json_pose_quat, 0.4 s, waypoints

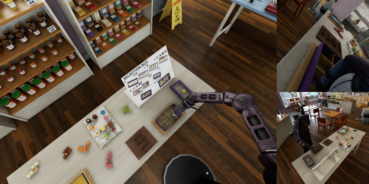R 499 -237 36, 8 13 -99, 21 97 15, 0, tips 13 35 104, 19 43 106, 6 43 105, -9 36 47, -19 36 42. Base. Camera 472 106 1008, 34 -27 -90, -72 -69 -6
{"arm": {"position": [0.499, -0.237, 0.036], "rotation": [0.034, 0.110, 0.991, 0.070], "gripper": 0.000, "thumb": [0.013, 0.035, 0.104], "index": [0.019, 0.043, 0.106], "middle": [0.006, 0.043, 0.105], "ring": [-0.009, 0.036, 0.047], "little": [-0.019, 0.036, 0.042]}, "base": [0.000, 0.000, 0.000]}

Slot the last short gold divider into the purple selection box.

{"arm": {"position": [0.499, -0.238, 0.033], "rotation": [0.033, 0.101, 0.992, 0.072], "thumb": [0.017, 0.064, 0.088], "index": [0.016, 0.028, 0.098], "middle": [0.003, 0.029, 0.096], "little": [-0.018, 0.035, 0.043]}}
